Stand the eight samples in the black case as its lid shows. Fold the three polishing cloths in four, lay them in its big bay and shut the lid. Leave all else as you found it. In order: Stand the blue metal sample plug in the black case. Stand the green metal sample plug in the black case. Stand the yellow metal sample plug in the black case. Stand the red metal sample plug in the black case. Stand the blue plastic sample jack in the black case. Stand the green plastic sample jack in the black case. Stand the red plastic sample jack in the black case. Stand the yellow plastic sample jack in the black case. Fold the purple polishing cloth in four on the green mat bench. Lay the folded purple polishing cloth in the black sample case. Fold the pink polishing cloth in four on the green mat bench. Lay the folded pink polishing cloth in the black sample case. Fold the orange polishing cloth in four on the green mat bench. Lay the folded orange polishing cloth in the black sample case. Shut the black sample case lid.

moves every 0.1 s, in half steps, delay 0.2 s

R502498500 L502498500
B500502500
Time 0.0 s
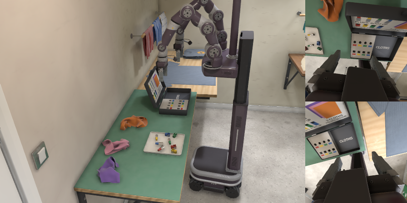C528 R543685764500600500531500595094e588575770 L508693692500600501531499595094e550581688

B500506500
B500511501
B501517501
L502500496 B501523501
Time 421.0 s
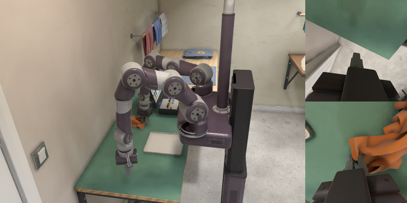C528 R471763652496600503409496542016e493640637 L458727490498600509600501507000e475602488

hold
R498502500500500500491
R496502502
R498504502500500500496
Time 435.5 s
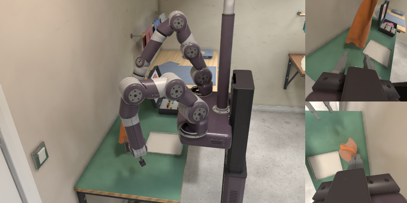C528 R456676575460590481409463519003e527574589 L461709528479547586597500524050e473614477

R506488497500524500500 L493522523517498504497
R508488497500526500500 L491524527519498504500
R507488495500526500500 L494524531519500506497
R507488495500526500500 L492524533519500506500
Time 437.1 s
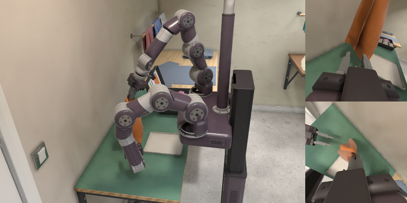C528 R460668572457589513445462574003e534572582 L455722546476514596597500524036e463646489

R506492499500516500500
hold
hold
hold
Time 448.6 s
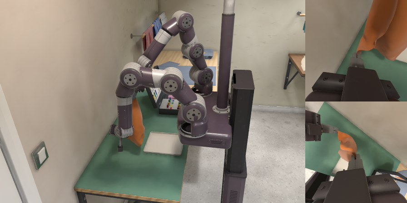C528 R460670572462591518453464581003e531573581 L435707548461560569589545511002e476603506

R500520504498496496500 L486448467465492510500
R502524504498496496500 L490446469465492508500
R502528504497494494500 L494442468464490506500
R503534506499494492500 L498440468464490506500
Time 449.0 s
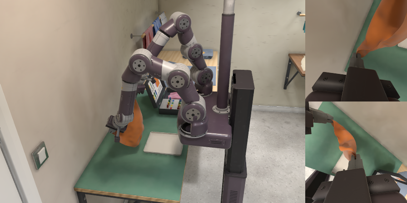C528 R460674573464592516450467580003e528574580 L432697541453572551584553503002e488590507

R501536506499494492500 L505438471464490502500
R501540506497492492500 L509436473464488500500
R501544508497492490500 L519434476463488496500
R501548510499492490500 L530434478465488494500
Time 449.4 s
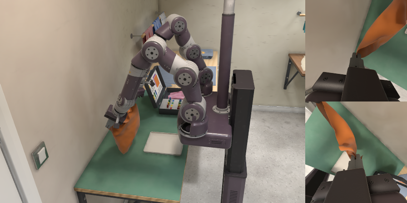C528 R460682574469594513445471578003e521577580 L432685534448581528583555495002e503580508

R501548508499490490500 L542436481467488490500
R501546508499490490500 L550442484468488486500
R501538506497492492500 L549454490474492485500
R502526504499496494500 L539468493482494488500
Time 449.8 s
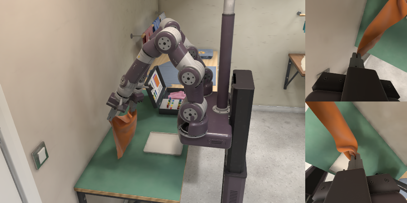C528 R459692575476597510438476575003e513583580 L439671530451587503587549489002e515573508

R502514502500498496500 L522482497491496493500
L508494499496498496500
hold
L502500502
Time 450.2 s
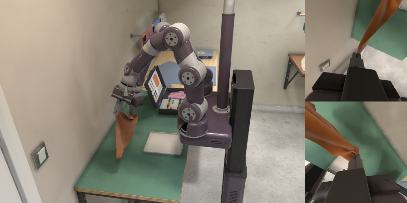C528 R459698576480598509434480573003e510585580 L446666528458590492590541488002e519572508

R504498502
hold
hold
R502498500
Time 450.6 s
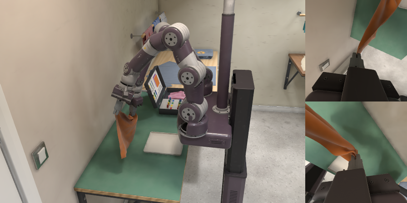C528 R459698576480598509434480573003e510585580 L446666528458590492591541487002e518572508

hold
hold
hold
hold
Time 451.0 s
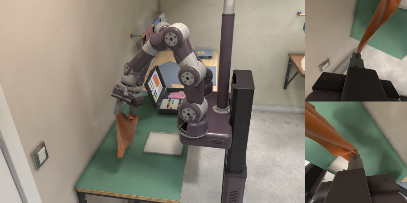C528 R459697576480598509434480573003e510585580 L446666528458590492591541487002e518572508

hold
hold
R502498500500500500515
hold
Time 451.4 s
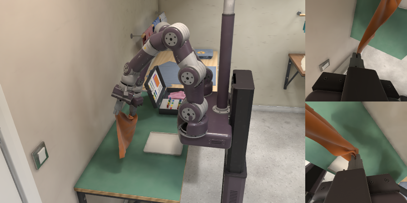C528 R459697576480597509434480573003e510585580 L446666529458590492591541487002e518572508

R502498500500500500519
hold
hold
hold
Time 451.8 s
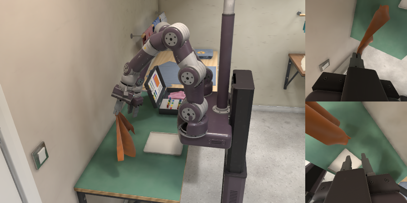C528 R459697576480598509434480573036e510585580 L446666529458590492591541487002e518572508

R502498502
R502496504
R505494507
R511488521498494500500
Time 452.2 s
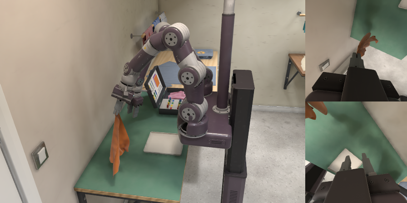C528 R459697576480598509434480573036e510585580 L446666528458590492591541487002e518572508

R517484538498486498500
R517482544498486496500
R517486538498488496500 L504498502
R511490523498492498500
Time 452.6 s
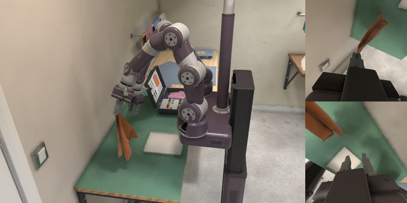C528 R461695582480598506430481569036e513582585 L446666528458590492591541487002e518572508

hold
R502498500
hold
hold
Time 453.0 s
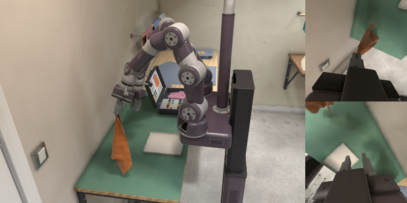C528 R463694586481598504426483566036e514581587 L446666529458590492591541487002e518572508

hold
hold
hold
hold
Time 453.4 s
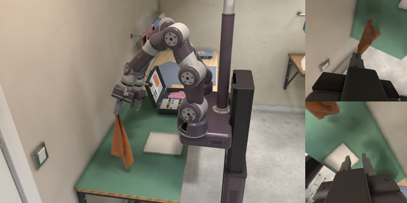C528 R463694586481598504426483566036e514581587 L446666529458590492591541487002e518572508

hold
hold
hold
hold
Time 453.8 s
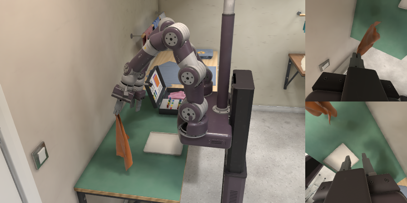C528 R463694586481598504426483566036e514581587 L446666529458590492591541487002e518572508

hold
hold
R494500501500500502500
R474506501501500510500
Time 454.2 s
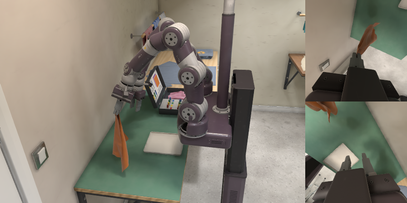C528 R463694586481598504426483566036e514581587 L446666529458590492591541487002e518572508

R446516500498496520500
R417524496495494529500
R395530484490490537500
R385534463481484545500
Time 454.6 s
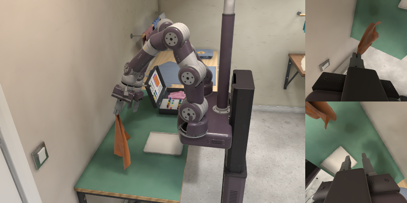C528 R454696585472596503427477565036e508585587 L446666529458590492590541487002e518572508

R387538445469478546500
R401544443461468543500
R432554450452460536500
R472558453445454529500
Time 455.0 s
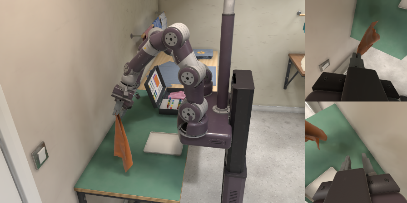C528 R431704577447583484428466560036e494599589 L446666528458590492590541487002e519572508

R519556455440452519500
R558548461435452512500
R589534467434454502500
R604522478437458495500
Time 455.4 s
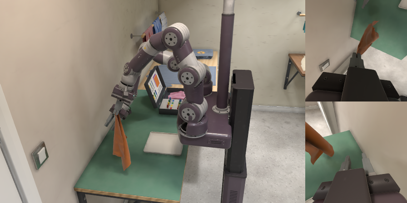C528 R427716567447559439416473547036e483622602 L446666529458590492590541487002e519572508

R605512488443462491500
R594504497452468490500
R571498502467476490500
R544498501479486494500e510538515 Le498498500
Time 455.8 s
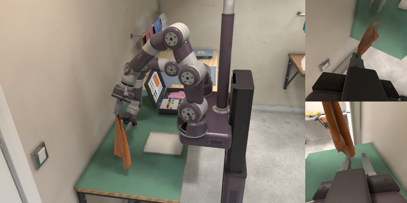C528 R446721564471528409404493529036e482641614 L446666529458590492590541487002e519572508

R520498500
R508498499
hold
hold
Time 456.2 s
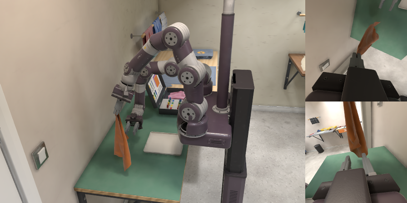C528 R454721564479518404402500521036e483645616 L446666529458590492590541487002e519571508

L502498500
hold
R502498498
hold
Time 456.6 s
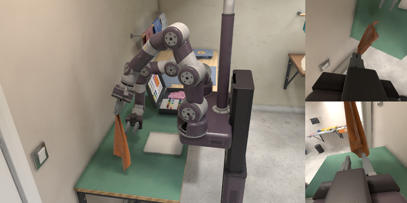C528 R454721564480518404402500521036e483645616 L446666529458590492591541487002e518571508

hold
R502498498
hold
hold
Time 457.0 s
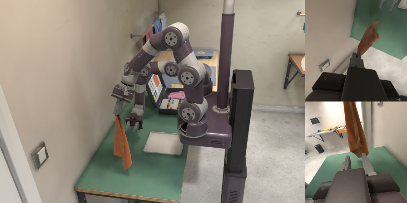C528 R454721564480518404402500521036e483645615 L446666529458590492591541487002e518571508

hold
R502496498502504498500
R501494494503508494497
R501492492505512491500
R501492490505516491500
R501492490507518491500
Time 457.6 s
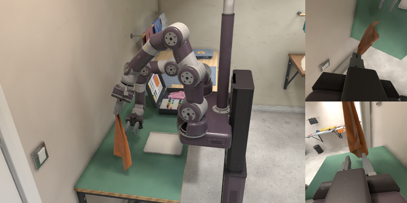C528 R454721563476520405403502525033e483642614 L446666529458590491591541487002e518571508

R501492490507518489500
R501492490507518489500
R501492490505516489497
R501492492505516489500
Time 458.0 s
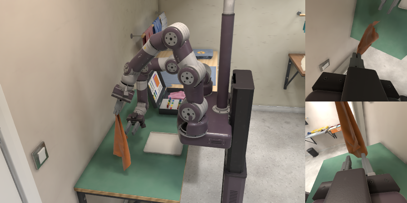C528 R453719561466526410407508537033e483636611 L446666529458590491591541487002e518571508

R503492492505518487496
R503490490505518487500
R501492490505516489500
R498494486505514489500
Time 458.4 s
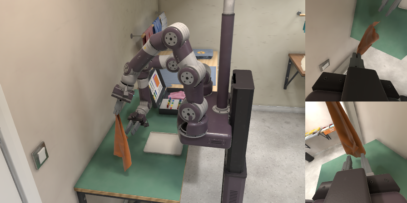C528 R453718560457532416414514549029e484630608 L446666529458590491591541487002e518571508

R494498481503514490500
R489504475
R487510473500504498497
R489508477
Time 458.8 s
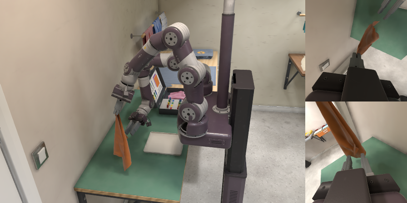C528 R452718555451538421421519558029e484628601 L446666529458590491591541487002e518571508

R492506483
hold
hold
hold
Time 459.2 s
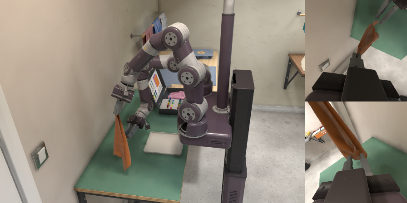C528 R450719552451538421421519559026e483629598 L446666529458590492591541487002e518571508

R502498500
hold
hold
hold
